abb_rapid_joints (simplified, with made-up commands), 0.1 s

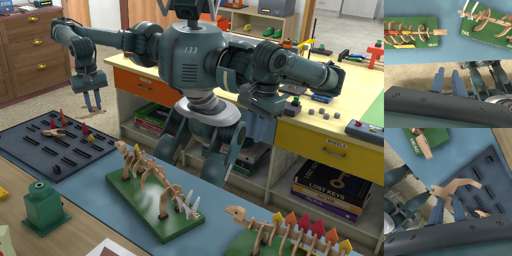R joints 106 43 -94 112 -73 90 4, 398 -143 193, -6 6 -100, 90 -43 -8, 20. L joints 134 79 -109 97 -75 112 5, 375 446 287, 0 -7 -100, -27 -96 6, 19. Torso joints 309. Base. Camera 1121 774 745, -72 -50 -49, -58 81 3
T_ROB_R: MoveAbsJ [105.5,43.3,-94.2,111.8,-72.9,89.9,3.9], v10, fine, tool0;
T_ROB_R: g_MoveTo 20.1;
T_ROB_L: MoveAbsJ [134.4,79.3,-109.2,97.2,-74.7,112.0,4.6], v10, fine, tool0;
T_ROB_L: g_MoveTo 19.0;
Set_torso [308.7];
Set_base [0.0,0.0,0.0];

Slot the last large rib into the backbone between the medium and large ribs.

T_ROB_R: MoveAbsJ [108.7,43.0,-91.3,109.5,-67.1,88.8,7.9], v300, fine, tool0;
T_ROB_R: g_MoveTo 0.3;
T_ROB_L: MoveAbsJ [133.5,75.7,-107.8,98.2,-66.9,108.6,13.1], v300, fine, tool0;
